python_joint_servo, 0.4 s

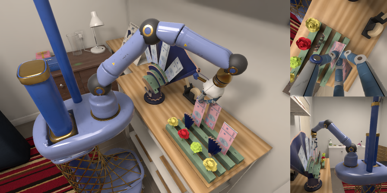R joints 18 40 -37 75 36 89 -59, 493 -264 235, 0 35 -94, 100 0 0, 0, tips 0 -8 147, 6 5 146, -5 4 146. Torso joints 594. Base. Camera -6 -645 754, 34 68 -65, 89 -46 -2
arm.servo_j([0.317, 0.700, -0.654, 1.315, 0.631, 1.557, -1.022])
arm.gripper.move(0.000)
arm.move_thumb(0.000, -0.008, 0.147)
arm.move_index(0.006, 0.005, 0.146)
arm.move_middle(-0.005, 0.004, 0.146)
torso.move(0.594)
base.move(0.000, 0.000, 0.000)

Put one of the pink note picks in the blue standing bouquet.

arm.servo_j([0.328, 0.671, -0.654, 1.244, 0.613, 1.639, -0.982])
arm.gripper.move(0.002)
arm.move_thumb(0.000, 0.006, 0.139)
arm.move_index(-0.008, -0.005, 0.136)
arm.move_middle(0.010, -0.006, 0.135)
